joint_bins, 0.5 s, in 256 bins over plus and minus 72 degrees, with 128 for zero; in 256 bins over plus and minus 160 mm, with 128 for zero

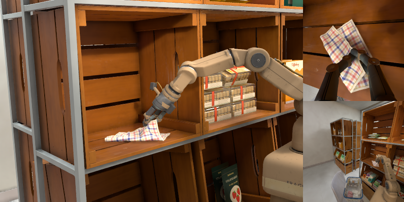R joints 51 43 65 -31 41 135, 358 -437 928, 23 -60 -76, -96 -4 -27, 0, tips 0 -3 123, 10 1 124, -10 5 125. Torso joints 350. Camera 1243 392 1220, -73 -66 -18, -67 74 -3

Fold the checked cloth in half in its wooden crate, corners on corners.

129 123 140 126 128 138 0 128 128 128 128 128 128 128 128 128 128
